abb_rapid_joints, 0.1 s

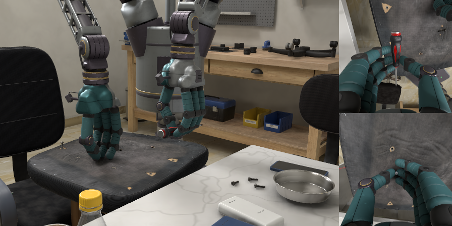R joints 30 68 27 80 -66 48 -120, 759 -303 -5, 0 1 -100, -88 48 0, 3, tips 0 -15 231, 37 11 234, 0 16 235, -37 12 234. L joints -14 65 -2 86 150 -33 -96, 740 -33 72, 5 -4 -100, -71 -71 0, 17, tips 0 25 231, 37 -25 234, 0 -20 234, -37 -14 235. Torso joints 176. Camera 2074 -178 461, -97 8 -25, 8 100 1
T_ROB_R: MoveAbsJ [30.2,68.1,26.8,79.8,-65.6,48.4,-120.5], vmax, fine, tool0;
T_ROB_R: g_MoveTo 3.0;
T_ROB_R: Set_thumb [0.0,-15.3,231.2];
T_ROB_R: Set_index [36.8,11.1,233.7];
T_ROB_R: Set_middle [0.0,16.1,234.9];
T_ROB_R: Set_ring [-36.8,11.7,233.7];
T_ROB_L: MoveAbsJ [-13.7,65.2,-1.8,86.0,149.6,-33.4,-96.4], vmax, fine, tool0;
T_ROB_L: g_MoveTo 17.0;
T_ROB_L: Set_thumb [0.0,25.3,231.3];
T_ROB_L: Set_index [36.8,-25.2,234.4];
T_ROB_L: Set_middle [0.0,-20.0,234.0];
T_ROB_L: Set_ring [-36.8,-14.0,234.6];
Set_torso [175.8];

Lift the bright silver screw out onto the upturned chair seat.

T_ROB_R: MoveAbsJ [30.3,68.1,26.7,80.0,-65.7,48.3,-120.4], vmax, fine, tool0;
T_ROB_R: g_MoveTo 0.0;
T_ROB_R: Set_thumb [0.0,-13.4,230.6];
T_ROB_R: Set_index [36.9,10.4,233.6];
T_ROB_R: Set_middle [0.0,13.6,233.4];
T_ROB_R: Set_ring [-36.9,11.0,233.6];
T_ROB_L: MoveAbsJ [-13.6,65.1,-1.7,86.1,149.6,-33.3,-96.4], vmax, fine, tool0;
T_ROB_L: g_MoveTo 2.5;
T_ROB_L: Set_thumb [0.0,11.1,225.9];
T_ROB_L: Set_index [36.9,-18.6,232.3];
T_ROB_L: Set_middle [0.0,-11.2,231.0];
T_ROB_L: Set_ring [-36.9,-7.4,232.0];
